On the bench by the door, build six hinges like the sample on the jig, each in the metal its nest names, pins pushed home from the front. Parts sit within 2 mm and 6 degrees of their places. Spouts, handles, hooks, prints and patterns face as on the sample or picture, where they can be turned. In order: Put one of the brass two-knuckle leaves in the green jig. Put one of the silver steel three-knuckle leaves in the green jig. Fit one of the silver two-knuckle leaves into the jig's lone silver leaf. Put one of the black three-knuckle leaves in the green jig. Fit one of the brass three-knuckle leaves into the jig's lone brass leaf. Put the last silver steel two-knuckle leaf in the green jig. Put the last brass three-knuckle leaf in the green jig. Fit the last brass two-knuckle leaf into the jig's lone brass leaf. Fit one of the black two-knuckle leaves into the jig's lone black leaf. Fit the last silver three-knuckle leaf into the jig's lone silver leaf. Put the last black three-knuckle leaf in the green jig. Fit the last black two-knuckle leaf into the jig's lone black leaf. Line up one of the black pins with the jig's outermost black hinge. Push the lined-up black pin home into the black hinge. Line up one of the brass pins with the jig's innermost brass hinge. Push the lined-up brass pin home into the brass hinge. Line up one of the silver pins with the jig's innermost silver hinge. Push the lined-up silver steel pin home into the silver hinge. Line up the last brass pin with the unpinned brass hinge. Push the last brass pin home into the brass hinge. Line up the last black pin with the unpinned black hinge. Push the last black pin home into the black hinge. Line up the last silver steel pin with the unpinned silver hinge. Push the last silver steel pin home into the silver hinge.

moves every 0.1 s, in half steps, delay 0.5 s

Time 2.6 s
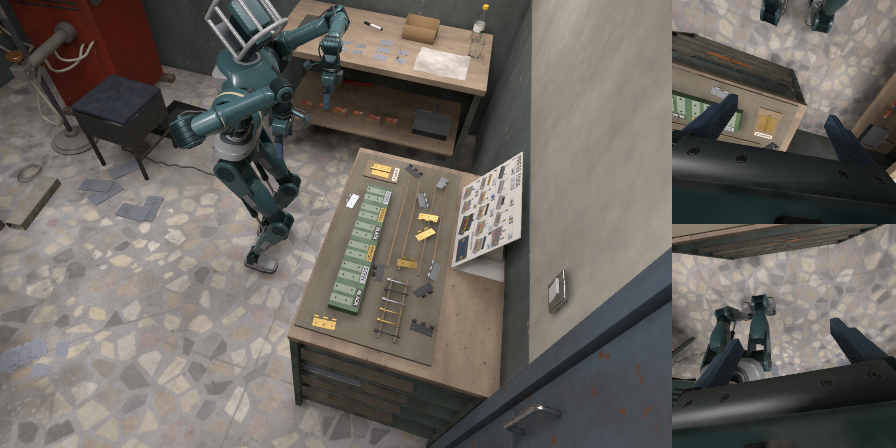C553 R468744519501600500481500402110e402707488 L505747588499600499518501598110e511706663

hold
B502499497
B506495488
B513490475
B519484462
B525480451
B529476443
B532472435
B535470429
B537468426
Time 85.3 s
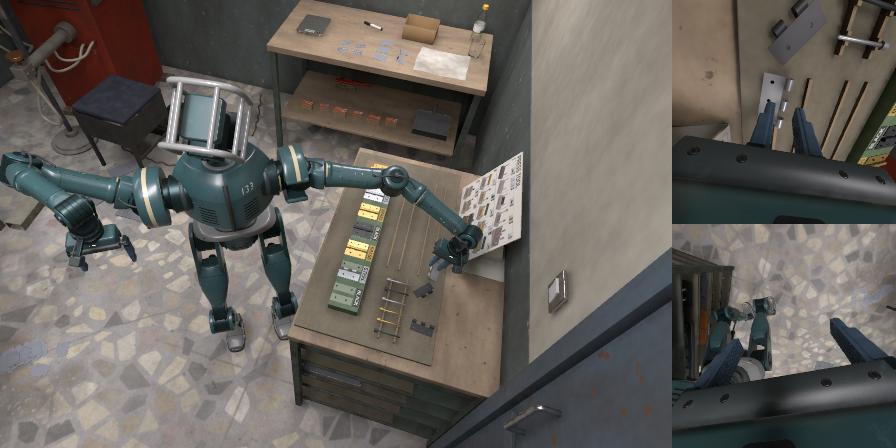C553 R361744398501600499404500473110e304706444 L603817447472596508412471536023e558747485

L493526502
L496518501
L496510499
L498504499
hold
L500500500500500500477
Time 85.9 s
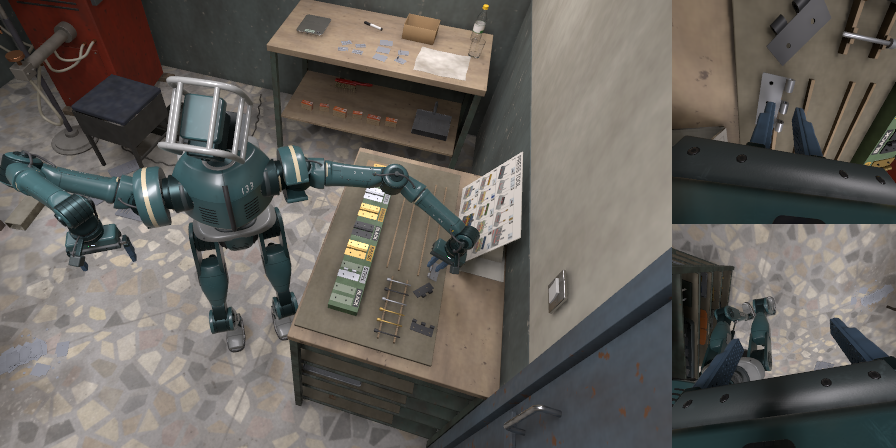C553 R361744398501600499404500473110e304706444 L602822448473596507411472536023e558748487

hold
hold
hold
hold
hold
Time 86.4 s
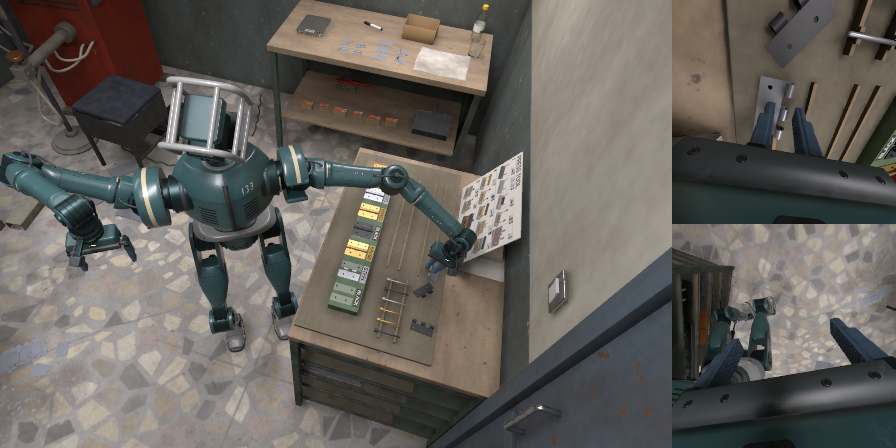C553 R361744398501600499404500473110e304706444 L601823448473596507411472536022e558748487

L498490499
L494478500501496498500
L480458499503486497500
L459444498506474493500
L431454494509456490500
L409476493511442488500
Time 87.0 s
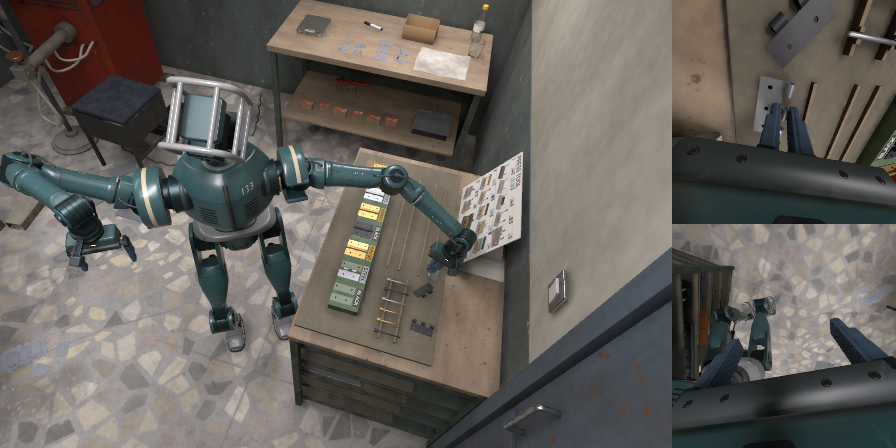C553 R361744398501600499404500473110e304706444 L601823448473596507411472536010e558748488

L393492491512434487500
L387498489510430484500
Re500500500 L385500490510426486500e483506549
L385502490507424487500e486508536
L385502488505426487500e490504522
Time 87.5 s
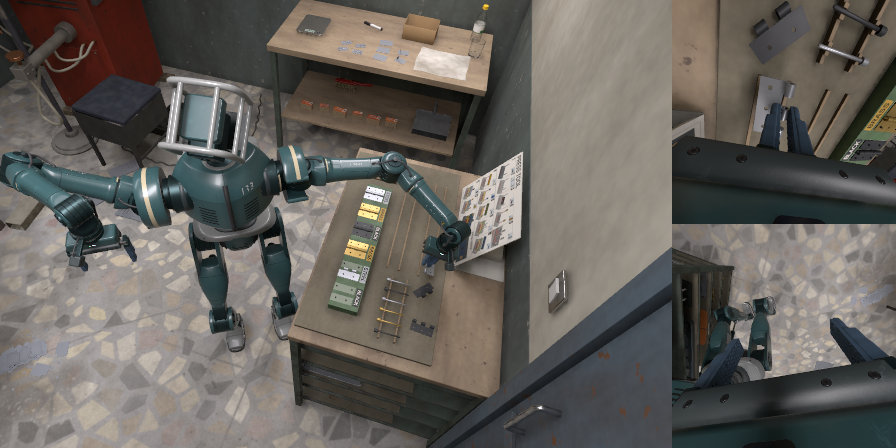C553 R361744398501600499404500473110e304706444 L590813448477597506403477511010e556745505

L383502490505426487500e496500509
L385500488503426488500e501500496
L393502491501430488500
L409508493498440491500
L429512494498452493500
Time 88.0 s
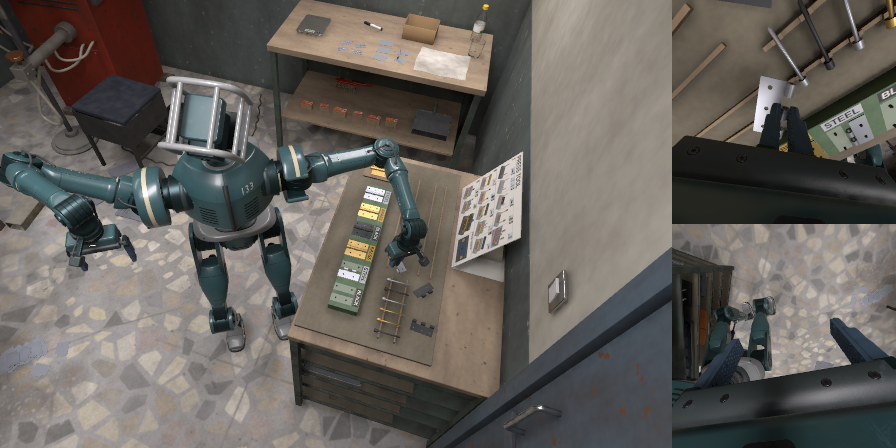C553 R361744398500600499404500473110e304706444 L559812445489599502416492446010e552745517

L458510495499470496500
L480506497501486498500
L494502500500494500500
hold
hold
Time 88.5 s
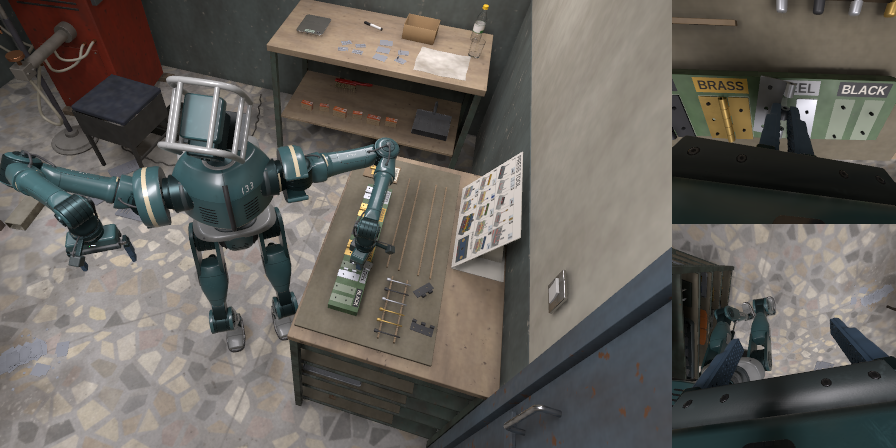C553 R361744398501600499404500473110e303706444 L531813443499600499462499408010e554745513

hold
L500502500
L500504500
L500506500
L500506500
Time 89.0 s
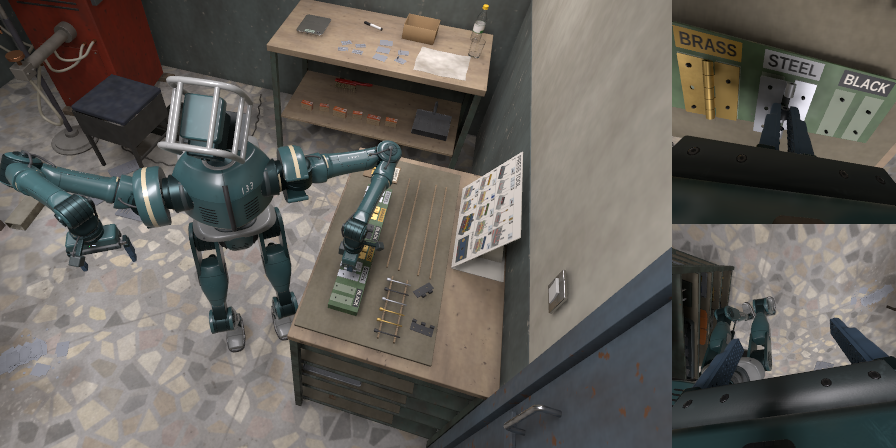C553 R361744398501600499404500473110e303706444 L527814442500600499472499404010e554745511

L500504500
L500504500
hold
hold
hold
hold
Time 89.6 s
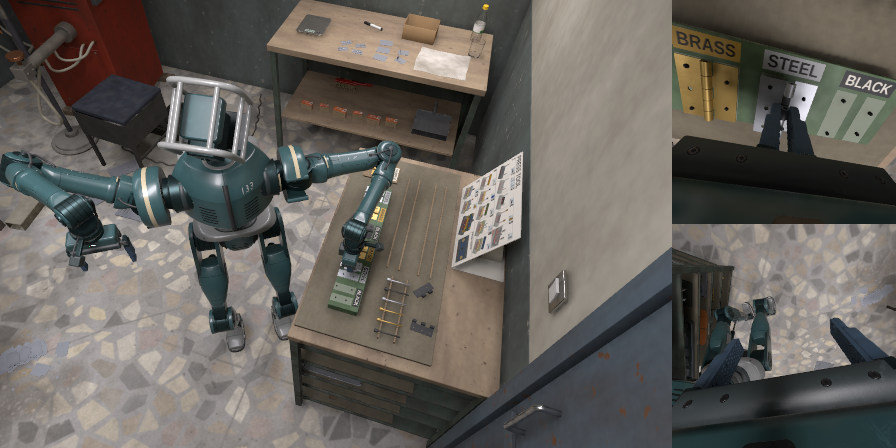C553 R361744398501600499404500473110e303706444 L527816442500600499472499404010e555745511

hold
L499500498
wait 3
L499502502
L501504502
L501506502
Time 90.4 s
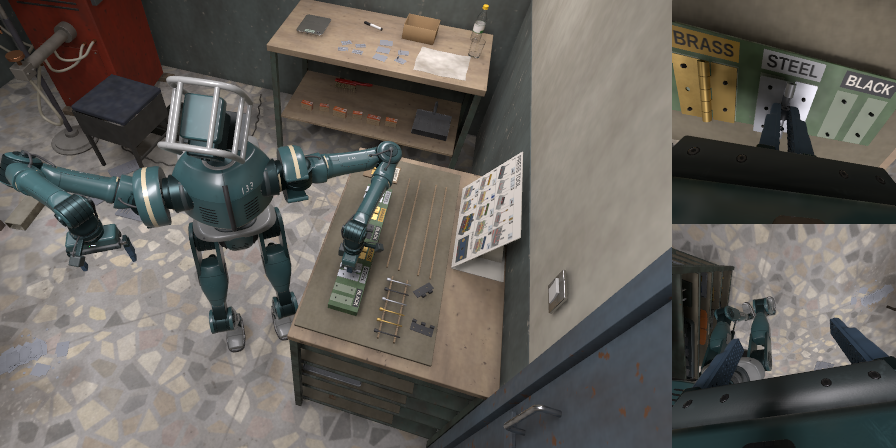C553 R361744398501600499404500473110e303706444 L527816442500600499472499404010e555745510

L500508500
L500508500
L500508500500500500511
hold
hold
hold
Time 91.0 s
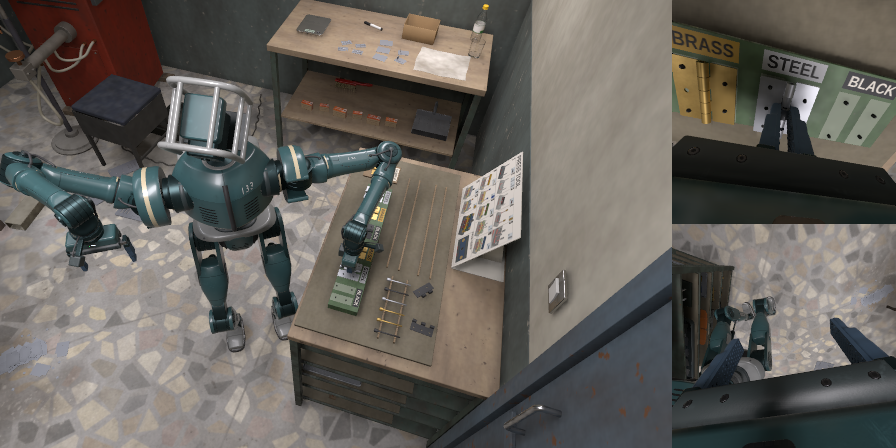C553 R361744398501600499404500473110e303706444 L527817442500600499472499404010e555745511

hold
hold
hold
L503490497500498500500
L508480492500494500500
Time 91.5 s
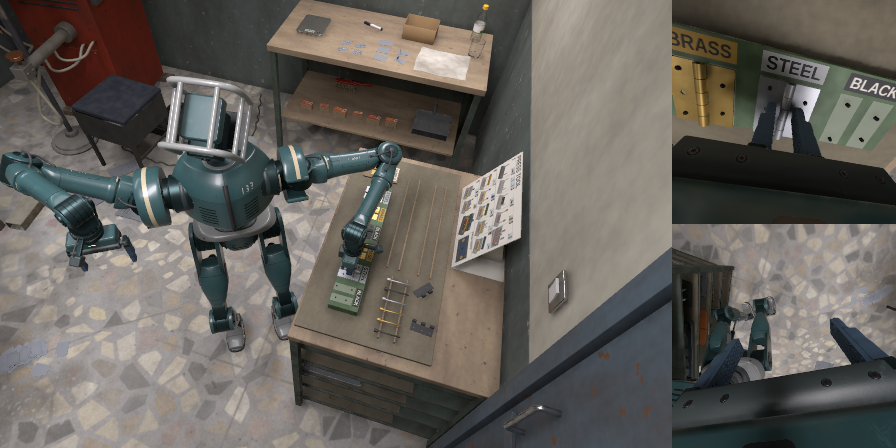C553 R361744398501600499404500473110e303706444 L527818442500600499472499404021e555745510

L526474480500482500500
L543476464500468500540
L562484446500456500540
L577494433499446502540
L585500427499438502540
L588502426500436500540
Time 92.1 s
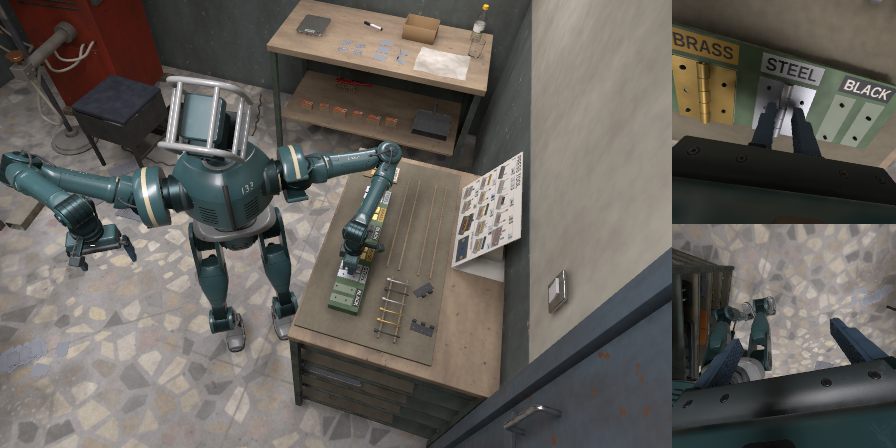C553 R361744398501600499404500473110e303706444 L529815440500600499478499402021e555745510

L588500426501436498534
L588500424500436500500
Re500502500 L588500426500438500500e502494422
L588500424501436498500
L588502426499438498500
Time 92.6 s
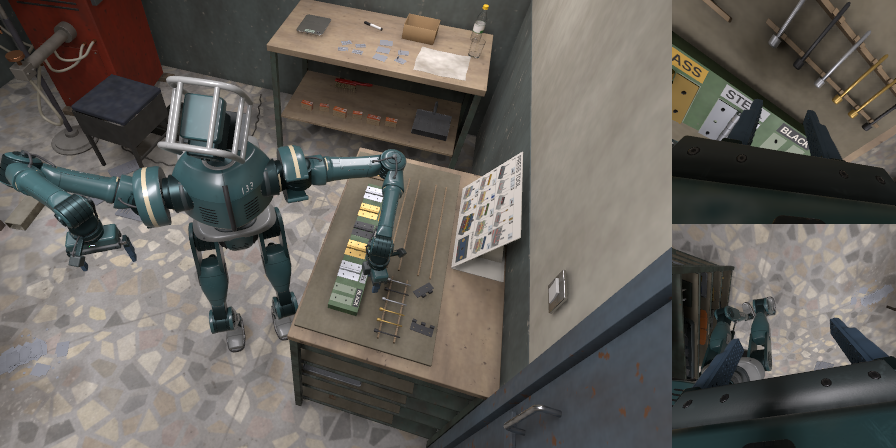C553 R361744398501600499404500473110e303706444 L550813423499600499529500404062e558744497

L580510430498442499500
L569526444500450500500
L551538455501462498500
L532532473501478498500
L516516488499490498500
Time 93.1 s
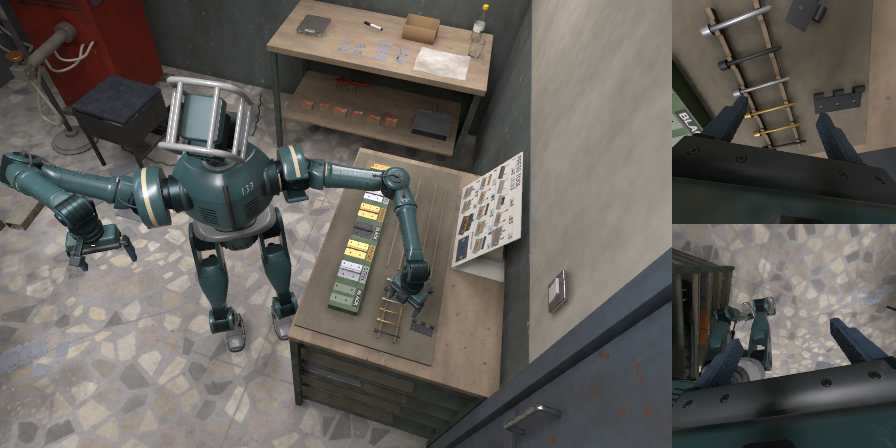C553 R361744398501600499404500473110e303707444 L574813402499600500578500437087e558744474

L507506496499496498500
hold
hold
hold
hold
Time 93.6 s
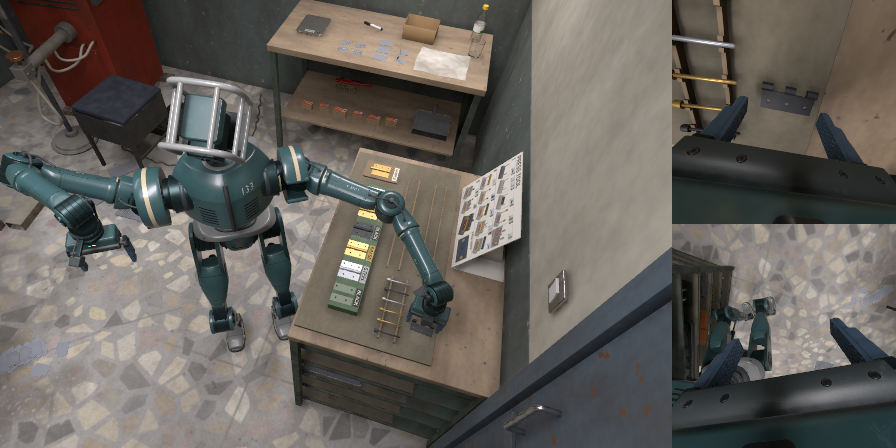C553 R361744398501600499404500473110e304707444 L586820392499600499593501464087e553748458

hold
L501506502
L501512502
L501524502502500501500
L500532500
L500528500
L500516500
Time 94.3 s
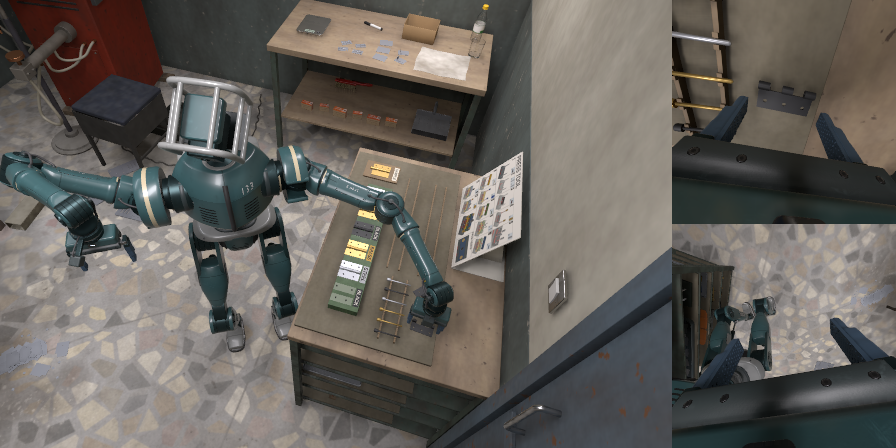C553 R361744398501600499404500473110e304706444 L586820391500600499593500464087e553749457

L500506500
hold
hold
L500502500500500500473
hold
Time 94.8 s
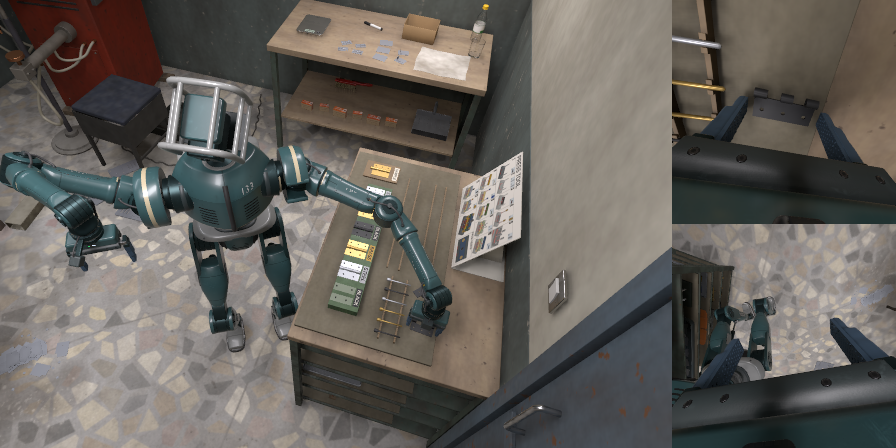C553 R361744398501600499404500473110e304706444 L587826392500600500593500464087e552752455

hold
hold
hold
hold
hold
hold
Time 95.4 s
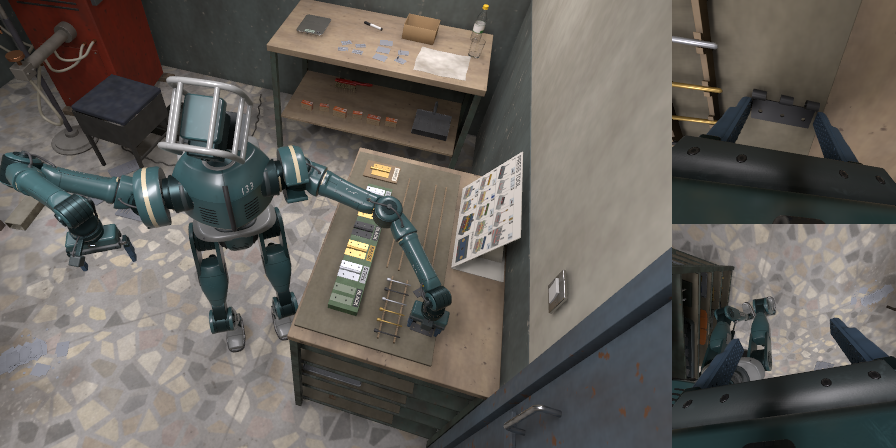C553 R361744398501600499404500473110e304706444 L587827392500600500593500464075e552752456

L498492501
L496478501500502500500
L491454504500512500500
L483440510500526500500
L469450517500546500500
L455468523500562500500
L445486527500572500500
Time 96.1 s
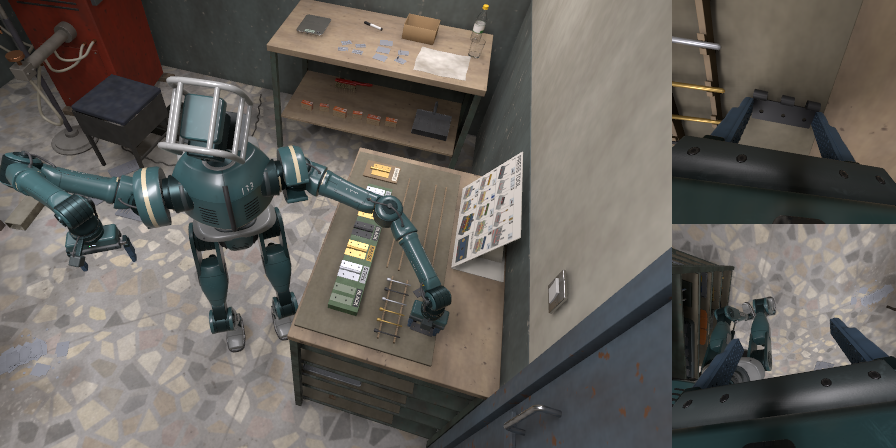C553 R361744398501600499404500473110e304707444 L586825392500600500593500463075e552750457

L441496528499580502500e513490545
L439500527501582502500e508490539
L439500529502582501500
L440500530500582500500
L440500530499582502500
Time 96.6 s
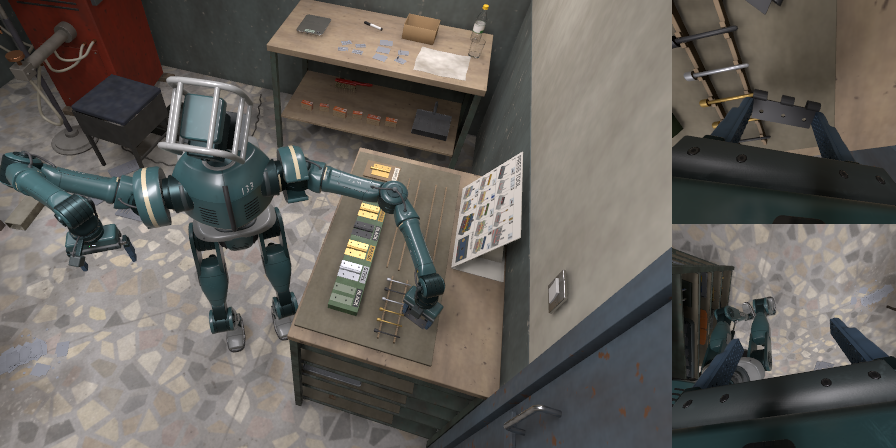C553 R361744398501600499404500473110e304706444 L576814397501600499567499425075e556745469

L439500529499582502500
L439500529500580500500
L440500530502582501500
L440500530502582501500
L441500528500582500500
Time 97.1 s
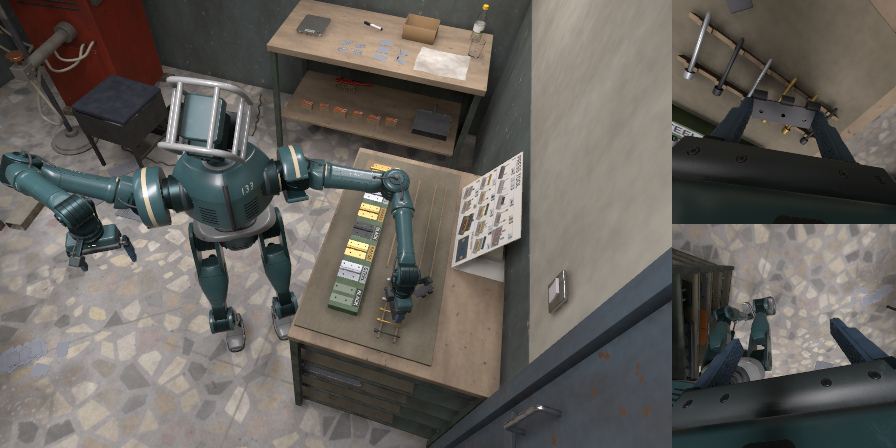C553 R361744398501600499404500473110e303706444 L560814405500600499495499400075e558744479

L439500527500582500500
L439498529502582501500e501496511
L439500529502582501500e502496509
L441502528499580502500e500498506
L445506527499576502500e499502502
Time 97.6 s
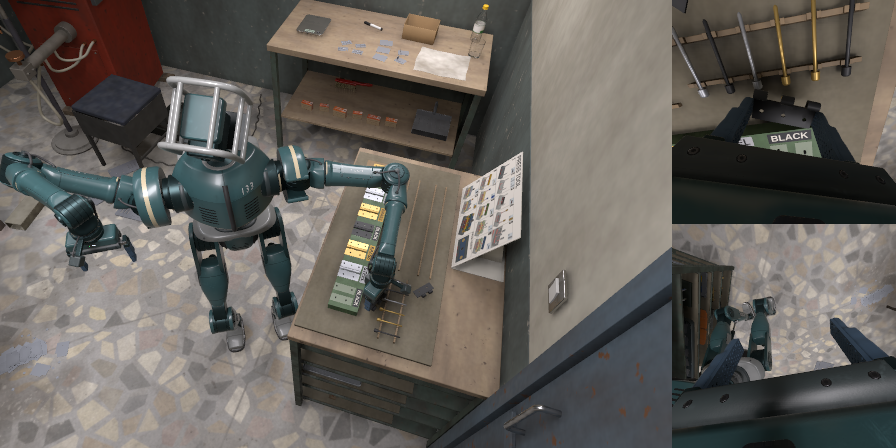C553 R361744398501600499404500473110e303706444 L543814413500600499426500433075e559745486

L453508523500564500500
L462510519500550500500
L477506510500532500500
L488502505502516501500
hold
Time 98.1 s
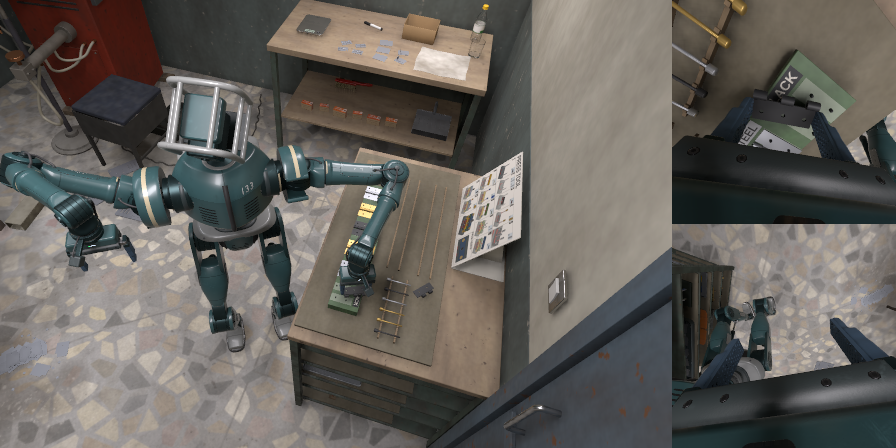C553 R361744398501600499404500473110e303706444 L527814421500600499400500502075e559744488

hold
hold
L500502500
L500506500
L500508500
